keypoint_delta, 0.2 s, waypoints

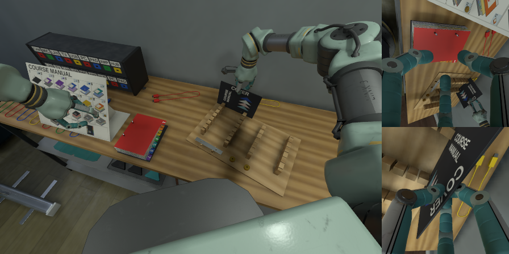R 239 492 600, 6 99 10, 57 -12 81, 0, tips 0 -8 145, 5 4 146, -5 4 146. L -365 418 373, 26 89 37, -46 -23 86, 40, tips 0 28 147, 24 -14 146, -24 -14 146. Base. Head -13 52. Camera 652, 0 79 61, 100 0 0

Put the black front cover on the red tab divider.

R499457503463502455513500522t500529478i466480465m533479465 L500500500498499504502501496i500500501m500500501 B500500500
